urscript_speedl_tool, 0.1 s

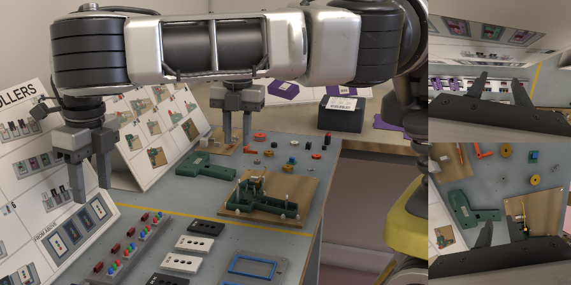R 48 405 1069, 0 100 0, 95 0 -31, 30. L -212 395 802, 0 100 0, 49 0 87, 52. Base. Camera 495, 0 36 93, 100 1 0

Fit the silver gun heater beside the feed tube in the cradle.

speedl(in_tool([0.183, -0.162, 0.000, -0.01, -0.01, -0.03]), a=5) # right
rq_move(186) # right
speedl(in_tool([0.000, 0.000, 0.000, 0.00, 0.00, 0.00]), a=5) # left
rq_move(133) # left
set_base([0.000, 0.000, 0.00])
